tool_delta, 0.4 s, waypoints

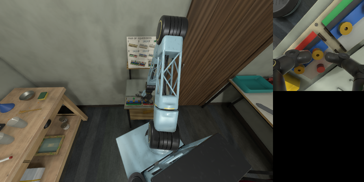R 104 889 574, -7 99 8, -70 -11 71, 25, tips 0 -25 158, 30 124 157, 0 23 161, -30 123 159. Camera 937, 0 78 63, 100 0 0

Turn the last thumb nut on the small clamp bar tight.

R499500500499504467479t500505500i500500500m500495500r500502498
